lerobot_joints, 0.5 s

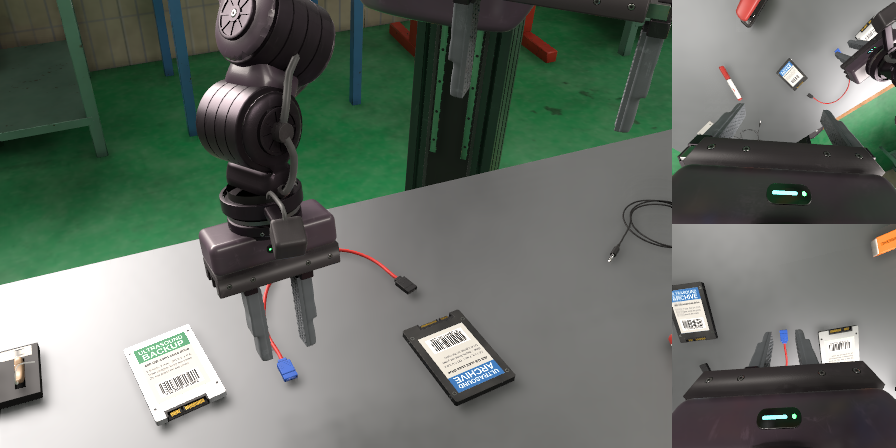R joints 106 -5 -128 52 -49 32 -70, 652 40 58, 17 19 -97, 75 -66 0, 32. L joints 143 16 -140 72 -83 55 126, 552 212 302, 0 0 -100, -1 -100 0, 110. Torso joints 632. Camera 1036 267 560, -70 -32 -64, -41 91 0
{"right_j1.pos": 105.7, "right_j2.pos": -5.2, "right_j3.pos": -128.4, "right_j4.pos": 52.2, "right_j5.pos": -49.1, "right_j6.pos": 32.0, "right_j7.pos": -69.6, "right_grip.pos": 29, "left_j1.pos": 143.4, "left_j2.pos": 16.3, "left_j3.pos": -139.5, "left_j4.pos": 72.4, "left_j5.pos": -83.3, "left_j6.pos": 55.3, "left_j7.pos": 125.9, "left_grip.pos": 100, "t1.pos": 631.6}

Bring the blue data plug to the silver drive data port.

{"right_j1.pos": 99.5, "right_j2.pos": -10.0, "right_j3.pos": -129.8, "right_j4.pos": 42.3, "right_j5.pos": -52.3, "right_j6.pos": 33.8, "right_j7.pos": -74.7, "right_grip.pos": 29, "left_j1.pos": 147.1, "left_j2.pos": 21.0, "left_j3.pos": -131.0, "left_j4.pos": 96.4, "left_j5.pos": -70.8, "left_j6.pos": 32.9, "left_j7.pos": 136.4, "left_grip.pos": 48, "t1.pos": 632.0}
